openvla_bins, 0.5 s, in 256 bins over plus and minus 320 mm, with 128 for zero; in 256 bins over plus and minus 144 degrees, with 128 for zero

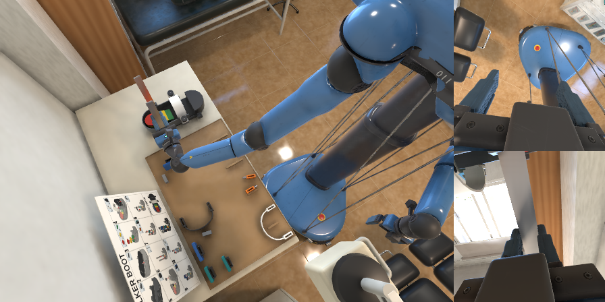R -282 -138 1050, -47 -83 30, -88 45 -15, 27. L 581 296 967, 1 34 94, -78 -59 22, 94. Base. Camera 1121, -1 -34 -94

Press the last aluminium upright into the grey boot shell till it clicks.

128 128 128 128 128 128 107 128 128 128 128 128 128 255 128 128 128
